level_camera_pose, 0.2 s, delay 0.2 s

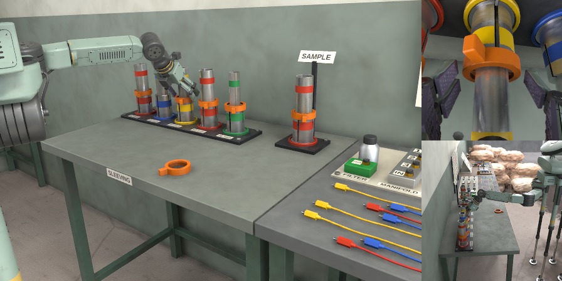R -114 308 1358, 31 77 56, -87 0 49, 82. Base. Camera 412, -2 34 94, 100 5 0
R471577590531577556413500549082 B500500500

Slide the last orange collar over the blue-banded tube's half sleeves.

R467571581532577555412503547082
